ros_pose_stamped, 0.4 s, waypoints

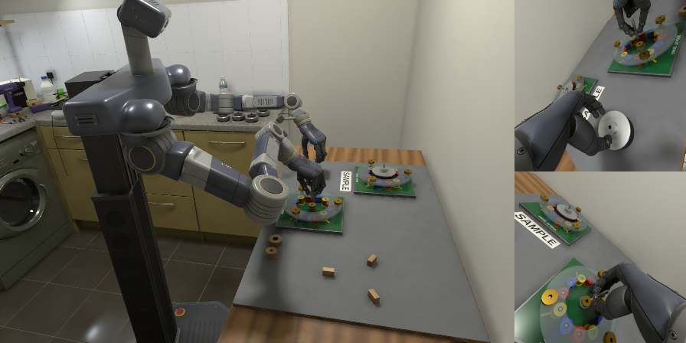R 503 3 103, 7 -1 -100, 98 -17 7, 7, tips 15 35 124, 24 57 124, 6 57 125, -10 43 56, -22 42 51. L 548 279 87, 0 0 -100, -65 76 0, 41, tips 15 -19 124, 24 -75 125, 6 -75 125, -10 -40 66, -21 -39 60. Base. Camera 345 -1016 707, -1 89 -45, 100 -2 -6
right_pose: {position: {x: 0.5031, y: 0.0031, z: 0.1026}, orientation: {x: 0.765, y: 0.643, z: 0.023, w: 0.029}}
right_gripper: {position: 0.0068}
right_thumb: {thumb_x: 0.0152, thumb_y: 0.0351, thumb_z: 0.1237}
right_index: {index_x: 0.0237, index_y: 0.0568, index_z: 0.1244}
right_middle: {middle_x: 0.0058, middle_y: 0.0571, middle_z: 0.1252}
right_ring: {ring_x: -0.0100, ring_y: 0.0429, ring_z: 0.0560}
right_little: {little_x: -0.0220, little_y: 0.0421, little_z: 0.0509}
left_pose: {position: {x: 0.5478, y: 0.2794, z: 0.0873}, orientation: {x: -0.343, y: 0.939, z: -0.002, w: 0.000}}
left_gripper: {position: 0.0414}
left_thumb: {thumb_x: 0.0147, thumb_y: -0.0187, thumb_z: 0.1241}
left_index: {index_x: 0.0238, index_y: -0.0747, index_z: 0.1250}
left_middle: {middle_x: 0.0060, middle_y: -0.0754, middle_z: 0.1250}
left_ring: {ring_x: -0.0099, ring_y: -0.0400, ring_z: 0.0658}
left_little: {little_x: -0.0213, little_y: -0.0387, little_z: 0.0598}
base: {forward: 0.0000, left: 0.0000, turn_left: 0.000}

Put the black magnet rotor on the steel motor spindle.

right_pose: {position: {x: 0.5036, y: 0.0033, z: 0.0859}, orientation: {x: 0.765, y: 0.643, z: 0.020, w: 0.019}}
right_gripper: {position: 0.0000}
right_thumb: {thumb_x: 0.0146, thumb_y: 0.0446, thumb_z: 0.1206}
right_index: {index_x: 0.0231, index_y: 0.0540, index_z: 0.1234}
right_middle: {middle_x: 0.0061, middle_y: 0.0501, middle_z: 0.1216}
right_ring: {ring_x: -0.0101, ring_y: 0.0431, ring_z: 0.0559}
right_little: {little_x: -0.0216, little_y: 0.0422, little_z: 0.0510}
left_pose: {position: {x: 0.5472, y: 0.2790, z: 0.0617}, orientation: {x: -0.343, y: 0.939, z: -0.002, w: 0.000}}
left_gripper: {position: 0.0361}
left_thumb: {thumb_x: 0.0153, thumb_y: -0.0231, thumb_z: 0.1241}
left_index: {index_x: 0.0238, index_y: -0.0737, index_z: 0.1250}
left_middle: {middle_x: 0.0060, middle_y: -0.0734, middle_z: 0.1250}
left_ring: {ring_x: -0.0100, ring_y: -0.0401, ring_z: 0.0660}
left_little: {little_x: -0.0206, little_y: -0.0388, little_z: 0.0593}
base: {forward: -0.0001, left: 0.0000, turn_left: 0.000}
